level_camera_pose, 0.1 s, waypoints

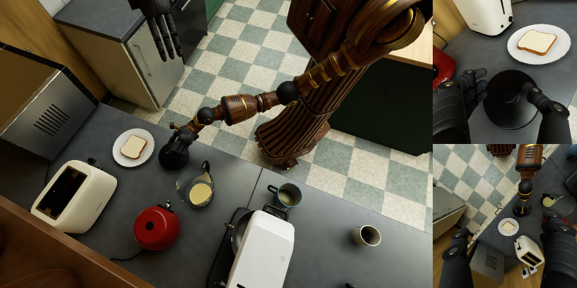R -179 438 554, 0 100 0, 35 0 -94, 126, tips 0 -75 145, 23 74 147, 0 74 147, -23 74 147. L -256 883 389, -74 59 -34, -20 29 94, 63, tips 0 41 145, 23 -40 147, 0 -39 147, -23 -39 147. Camera 974, -5 91 42, 100 6 0
R455609388500600500535500406126t500500500i500500500m500500500r500500500 L436721347426559466480529594063t500500500i500500500m500500500r500500500

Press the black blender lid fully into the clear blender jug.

R455610389500600500535500406126 L436721347427559467480529594063
